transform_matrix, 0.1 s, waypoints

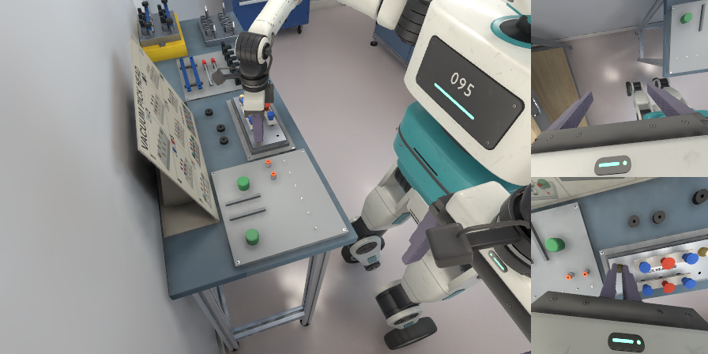R 418 -303 37, 0 0 -100, -34 -94 0, 13. L 340 275 249, 0 0 -100, 0 -100 0, 128. Base. Camera 568 323 653, -16 -60 -78, -95 30 -4
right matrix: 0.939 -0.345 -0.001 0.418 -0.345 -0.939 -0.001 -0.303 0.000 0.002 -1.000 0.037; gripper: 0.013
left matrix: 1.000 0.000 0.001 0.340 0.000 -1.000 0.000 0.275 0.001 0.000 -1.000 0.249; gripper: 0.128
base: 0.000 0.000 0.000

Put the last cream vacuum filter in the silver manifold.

right matrix: 0.939 -0.345 -0.002 0.418 -0.345 -0.939 0.000 -0.303 -0.002 0.000 -1.000 0.038; gripper: 0.024
